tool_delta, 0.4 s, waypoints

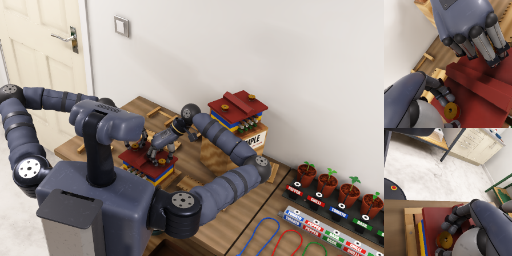R -41 1043 1151, 0 100 0, -96 0 -27, 31, tips 15 24 125, 23 70 125, 6 69 125, -9 40 65, -21 39 59. L -151 1042 1233, -1 100 0, -89 -1 -46, 30, tips 15 -24 124, 24 -70 125, 7 -69 125, -10 -41 65, -21 -39 59. Base. Camera 1153, 4 61 79, 100 -7 0

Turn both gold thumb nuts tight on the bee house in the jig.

R500499500500500450475t500507500i500490500m500489501l500501501 L500499500501501450494t500496500i500503500m500502500r500500500l500500499 B500500499
